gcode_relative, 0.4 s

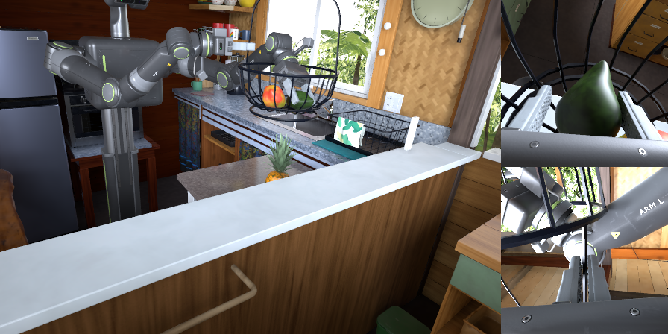R 701 201 1476, 25 97 0, -97 25 0, 7. L 872 279 1342, 72 -8 -69, 10 -97 22, 72. Camera 1554 -412 1527, -74 56 -39, 58 81 6

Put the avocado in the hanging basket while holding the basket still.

T1 G91 G1 X-0.1 Y0.1 Z0.0 A0.0 B0.0 C0.0 S4.9
T2 G91 G1 X-1.4 Y-0.7 Z1.5 A0.0 B0.0 C0.0 S72.2
